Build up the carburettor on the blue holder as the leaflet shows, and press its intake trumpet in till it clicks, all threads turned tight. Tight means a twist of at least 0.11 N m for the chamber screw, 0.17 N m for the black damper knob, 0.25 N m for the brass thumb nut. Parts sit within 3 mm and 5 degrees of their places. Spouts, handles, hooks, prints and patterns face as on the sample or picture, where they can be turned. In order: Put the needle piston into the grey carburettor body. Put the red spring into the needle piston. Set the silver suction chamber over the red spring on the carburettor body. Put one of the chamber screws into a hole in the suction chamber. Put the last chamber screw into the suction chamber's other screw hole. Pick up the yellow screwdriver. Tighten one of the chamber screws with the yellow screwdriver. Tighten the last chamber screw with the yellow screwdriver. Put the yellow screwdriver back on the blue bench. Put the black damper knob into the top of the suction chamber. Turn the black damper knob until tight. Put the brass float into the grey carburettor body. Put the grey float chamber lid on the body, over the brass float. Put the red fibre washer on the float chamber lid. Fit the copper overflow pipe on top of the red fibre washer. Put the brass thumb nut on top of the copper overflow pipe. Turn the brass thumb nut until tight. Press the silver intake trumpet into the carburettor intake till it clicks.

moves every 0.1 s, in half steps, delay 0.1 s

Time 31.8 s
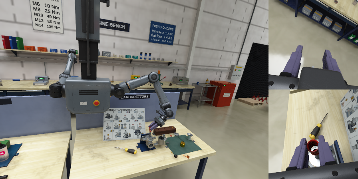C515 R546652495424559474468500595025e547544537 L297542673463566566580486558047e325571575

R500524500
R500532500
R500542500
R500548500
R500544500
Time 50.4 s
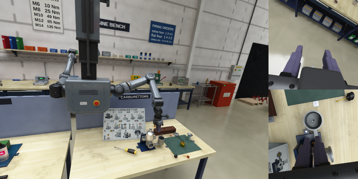C515 R567663502519598507534500406011e544551556 L297542673463566566580486558047e325571575

R485514493
hold
hold
hold
R497508498
R495518497
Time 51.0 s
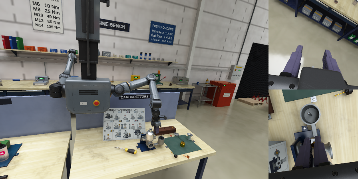C515 R565665501520598507532500405011e545553555 L297542673463566566580486558047e325571575

R492522497499500502500
R492522497
R494518498
R497514501
R500514500
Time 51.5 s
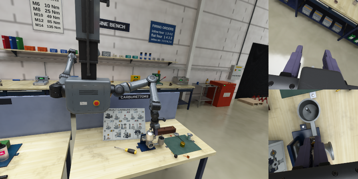C515 R563670501519598507532500405011e547556554 L297542673463566566580486558047e325571575

R500514500
R500514500
R502512501
R502510501
hold
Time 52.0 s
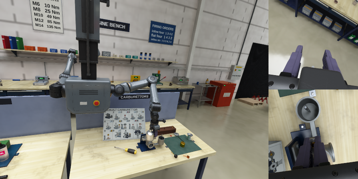C515 R563673501518598506532500405011e547557553 L297542673463566566580486558047e325571575

hold
R502510501501500498512
hold
hold
hold
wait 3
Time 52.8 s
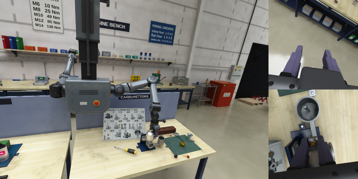C515 R563673501517598506532500405023e547557553 L297542673463566566580486558047e325571575

R503508502
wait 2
R507488504
R512468508502500497506
R519446515501498498500e481470521
R525432523500496500500e472460532
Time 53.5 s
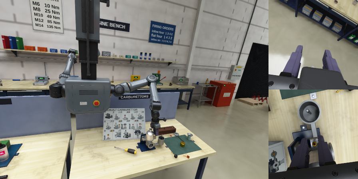C515 R565666502518598506533500405023e545553556 L297542673463566566580486558047e325571575

R533430533499494502500
R540432545499490502500
R550440559499488502500
R562448571502486501500
R571458582502484501500
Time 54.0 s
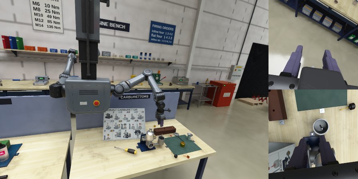C515 R578649516516598508542500409029e535541565 L297542673463566566580486558047e325571575

R575468586500482500500
R577482590501482498500
R579498591501482498500e502508504
R579514591501482498500e514522500
R577526588501482498500e523530494
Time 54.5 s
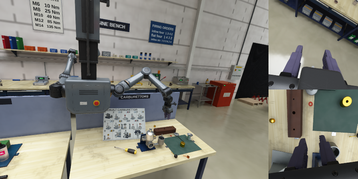C515 R600645541515598511557500418029e534540567 L297542673463566566580486558047e325571575

R573540585501482498500
R571554582501482498500
R567564577501484498500
R563572572502486497500
R558580566502486497500
